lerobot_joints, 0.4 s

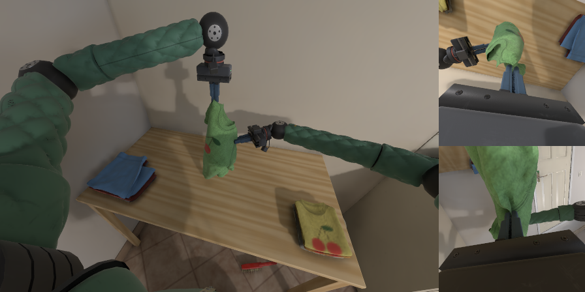R joints 75 35 -91 97 -17 53 -94, 697 84 1107, -44 89 -14, -90 -44 1, 2. L joints 99 48 -80 115 102 -102 -110, 680 177 1302, 0 0 -100, -2 100 0, 2. Torso joints 788. Base. Camera 148 22 1555, 73 19 -66, 25 -97 0
{"right_j1.pos": 75.4, "right_j2.pos": 35.2, "right_j3.pos": -90.9, "right_j4.pos": 97.0, "right_j5.pos": -17.4, "right_j6.pos": 52.8, "right_j7.pos": -93.7, "right_grip.pos": 2, "left_j1.pos": 98.6, "left_j2.pos": 47.6, "left_j3.pos": -79.8, "left_j4.pos": 114.7, "left_j5.pos": 102.0, "left_j6.pos": -102.1, "left_j7.pos": -109.7, "left_grip.pos": 2, "t1.pos": 787.8, "forward.pos": 0.0, "left.pos": 0.0, "turn_left.pos": 0.0}

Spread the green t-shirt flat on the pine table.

{"right_j1.pos": 78.6, "right_j2.pos": 39.5, "right_j3.pos": -93.1, "right_j4.pos": 101.5, "right_j5.pos": -19.7, "right_j6.pos": 45.3, "right_j7.pos": -89.5, "right_grip.pos": 0, "left_j1.pos": 99.0, "left_j2.pos": 47.9, "left_j3.pos": -80.9, "left_j4.pos": 113.9, "left_j5.pos": 101.8, "left_j6.pos": -101.5, "left_j7.pos": -95.2, "left_grip.pos": 0, "t1.pos": 789.0, "forward.pos": 0.0, "left.pos": 0.0, "turn_left.pos": 0.0}
